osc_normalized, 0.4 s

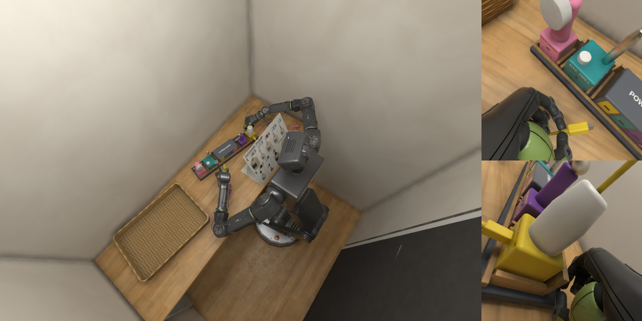R 557 -270 25, 23 13 -96, 54 81 23, 0, tips 17 37 107, 19 57 108, 7 43 75, -10 40 66, -21 39 59. L 451 132 84, 12 -75 -66, -60 -58 55, 0, tips 17 -36 106, 20 -52 108, 7 -45 62, -11 -43 56, -22 -42 51. Base. Camera -87 500 1449, 32 -32 -89, -79 -61 -7

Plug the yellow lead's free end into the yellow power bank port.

[0.000, 0.000, 0.000, 0.000, 0.000, 0.000, 1.00, 0.000, 0.000, 0.000, 0.000, 0.000, 0.000, 0.000, 0.000, 0.000, 0.000, 0.000, 0.000, 0.000, 0.000, 0.000, -0.053, -0.069, 0.018, -0.312, 0.281, 0.160, 1.00, 0.000, 0.000, 0.000, 0.000, 0.000, 0.000, 0.000, 0.000, 0.000, 0.000, 0.000, 0.000, 0.000, 0.000, 0.000, 0.000, 0.000, 0.000]
